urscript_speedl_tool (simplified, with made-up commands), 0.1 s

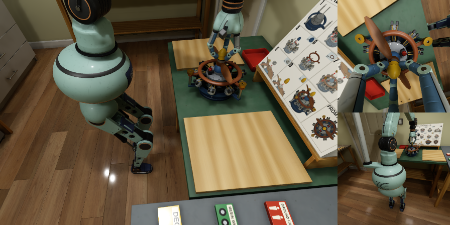R 177 378 614, -1 100 0, -60 0 80, 25, tips 0 -21 146, 18 11 146, -18 10 146. Base. Camera 1342, -3 74 67, 100 4 0

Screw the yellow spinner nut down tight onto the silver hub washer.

speedl(in_tool([0.000, 0.000, 0.000, -0.01, 0.00, 0.16]), a=5)
rq_move(238)
set_thumb([0.000, 0.032, -0.025])
set_index([-0.032, -0.019, -0.039])
set_middle([0.031, -0.016, -0.039])
set_base([0.000, 0.000, 0.00])
